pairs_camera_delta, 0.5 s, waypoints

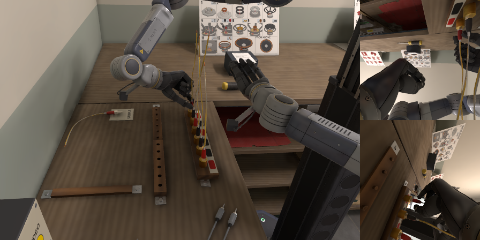R 32 -55 849, 74 65 18, 27 -53 81, 8, tips 15 30 124, 15 63 126, 6 43 73, -9 40 65, -22 40 58. L 152 -153 771, -44 -82 37, -37 -21 -91, 0, tips 15 -41 123, 22 -51 126, 4 -50 125, -12 -51 122, -27 -53 109. Base. Camera 493, 3 -83 -56

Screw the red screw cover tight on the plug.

R: position x=+0 y=+0 z=+0 rotation rx=+0.4 ry=-4.4 rz=-2.7 grip=+1 thumb thumb_x=+0 thumb_y=+0 thumb_z=+0 index index_x=+0 index_y=+0 index_z=+0 middle middle_x=+0 middle_y=+1 middle_z=+1 ring ring_x=+0 ring_y=+0 ring_z=+0 little little_x=+1 little_y=-1 little_z=+1 | L: position x=+1 y=+0 z=+0 thumb thumb_x=+0 thumb_y=-2 thumb_z=-1 index index_x=-1 index_y=+3 index_z=-1 middle middle_x=+0 middle_y=+1 middle_z=+0 ring ring_x=+0 ring_y=+0 ring_z=+0 little little_x=+0 little_y=+0 little_z=+0
